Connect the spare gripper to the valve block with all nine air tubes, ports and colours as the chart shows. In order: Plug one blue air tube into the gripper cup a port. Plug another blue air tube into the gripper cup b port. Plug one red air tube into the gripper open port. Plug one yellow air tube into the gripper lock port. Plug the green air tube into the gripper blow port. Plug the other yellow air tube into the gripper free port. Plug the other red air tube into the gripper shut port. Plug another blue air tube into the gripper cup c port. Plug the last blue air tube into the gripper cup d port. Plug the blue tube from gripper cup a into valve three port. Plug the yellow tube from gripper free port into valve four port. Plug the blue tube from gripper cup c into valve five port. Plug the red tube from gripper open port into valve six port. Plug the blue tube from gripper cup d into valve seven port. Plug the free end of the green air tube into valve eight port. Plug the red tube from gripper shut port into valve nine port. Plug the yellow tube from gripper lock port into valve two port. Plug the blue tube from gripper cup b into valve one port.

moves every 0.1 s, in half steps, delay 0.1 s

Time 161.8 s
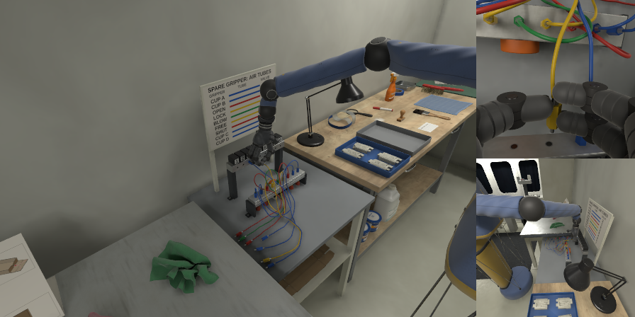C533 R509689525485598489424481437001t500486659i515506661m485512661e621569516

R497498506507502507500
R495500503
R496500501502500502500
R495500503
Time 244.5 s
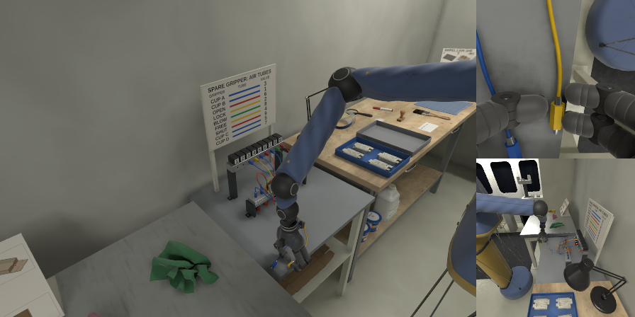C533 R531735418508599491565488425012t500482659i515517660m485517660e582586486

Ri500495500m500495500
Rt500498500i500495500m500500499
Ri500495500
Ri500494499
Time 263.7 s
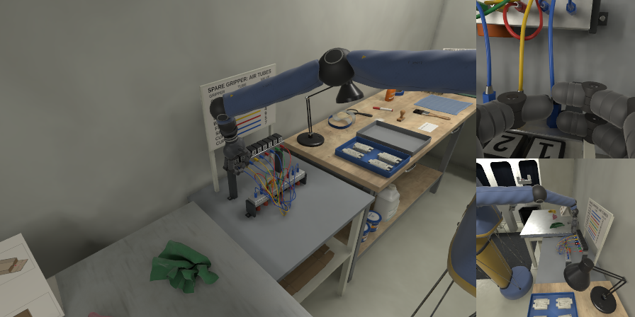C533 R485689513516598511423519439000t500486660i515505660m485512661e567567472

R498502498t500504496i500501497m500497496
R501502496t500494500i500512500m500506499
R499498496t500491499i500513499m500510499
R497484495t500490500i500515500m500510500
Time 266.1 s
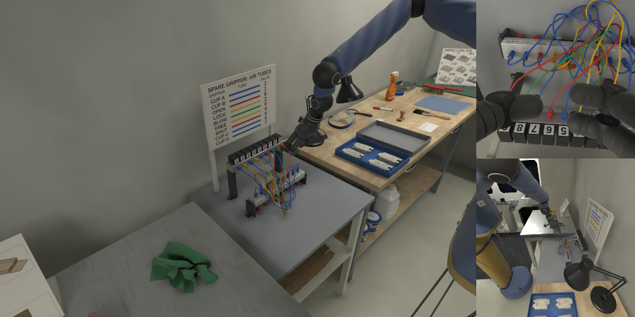C533 R549658498475591534421502439023t500477659i515522660m485522660e641524518

R507498448503498505500
R504500466502500502500
R501500482
hold
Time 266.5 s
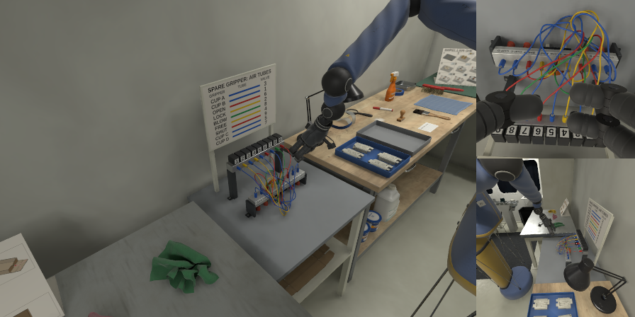C533 R550657488472589536421500438023t500477659i515522660m485522660e638524517

hold
hold
hold
hold
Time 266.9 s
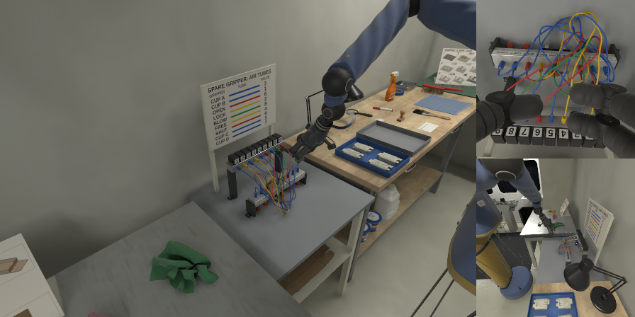C533 R550657488472589536421500438023t500477659i515522660m485522660e638524517

R499500496
hold
R499500496
hold
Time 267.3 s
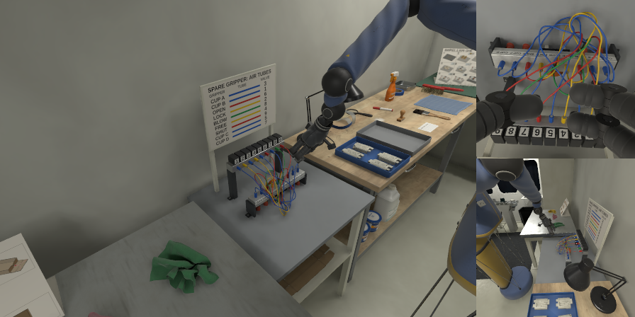C533 R550657488472589536421500438023t500477659i515522660m485522660e638524517

hold
hold
hold
hold
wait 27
done
